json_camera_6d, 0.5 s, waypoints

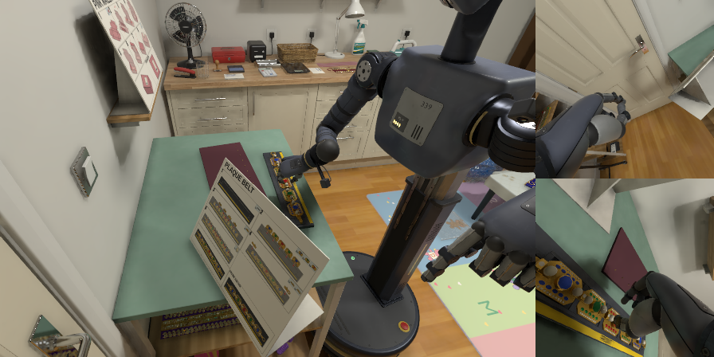R 74 9 1032, -7 40 91, -99 6 -10, 11, tips 15 29 124, 15 65 125, 6 44 74, -10 40 66, -21 39 60. L 265 116 356, -3 79 62, 93 -21 31, 0, tips 33 -78 94, 28 -110 121, 5 -40 64, -10 -38 59, -22 -37 55. Base. Camera 718, 3 -78 -62
{"right": {"position": [0.074, 0.009, 1.032], "rotation": [0.093, 0.915, -0.394, -0.993, 0.058, -0.099], "gripper": 0.011, "thumb": [0.015, 0.029, 0.124], "index": [0.015, 0.065, 0.125], "middle": [0.006, 0.044, 0.074], "ring": [-0.010, 0.040, 0.066], "little": [-0.021, 0.039, 0.060]}, "left": {"position": [0.265, 0.116, 0.356], "rotation": [-0.369, -0.582, 0.724, 0.929, -0.208, 0.307], "gripper": 0.000, "thumb": [0.033, -0.078, 0.094], "index": [0.028, -0.110, 0.121], "middle": [0.005, -0.040, 0.064], "ring": [-0.010, -0.038, 0.059], "little": [-0.022, -0.037, 0.055]}, "base": [0.000, 0.000, 0.000]}

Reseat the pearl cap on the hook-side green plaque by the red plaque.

{"right": {"position": [0.076, 0.024, 1.041], "rotation": [0.033, 0.988, -0.153, -0.997, 0.023, -0.068], "gripper": 0.012, "thumb": [0.014, 0.028, 0.124], "index": [0.015, 0.066, 0.125], "middle": [0.006, 0.044, 0.074], "ring": [-0.010, 0.040, 0.066], "little": [-0.021, 0.039, 0.060]}, "left": {"position": [0.266, 0.117, 0.356], "rotation": [-0.369, -0.583, 0.724, 0.929, -0.207, 0.308], "gripper": 0.000, "thumb": [0.033, -0.078, 0.094], "index": [0.028, -0.109, 0.122], "middle": [0.006, -0.040, 0.065], "ring": [-0.010, -0.038, 0.058], "little": [-0.022, -0.037, 0.055]}, "base": [0.000, 0.000, 0.000]}
